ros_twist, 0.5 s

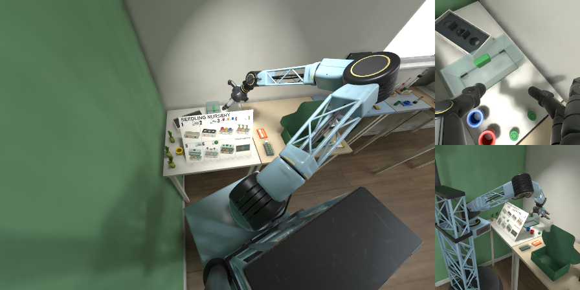R 710 -276 154, 48 29 -83, 53 -84 1, 81, tips 0 -54 176, 30 121 161, 0 50 178, -30 122 159. Base. Camera 4 170 843, 51 -26 -82, -46 -89 0

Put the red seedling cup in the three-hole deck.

twist: {linear: {x: -0.199, y: -0.057, z: -0.080}, angular: {x: 0.05, y: -0.05, z: 0.08}}
gripper: {position: 0.081}
thumb: {thumb_x: 0.000, thumb_y: 0.000, thumb_z: 0.000}
index: {index_x: 0.000, index_y: -0.003, index_z: 0.002}
middle: {middle_x: 0.000, middle_y: 0.000, middle_z: 0.000}
ring: {ring_x: 0.000, ring_y: 0.000, ring_z: 0.000}
cmd_vel: {linear: {x: 0.000, y: 0.000}, angular: {z: 0.000}}
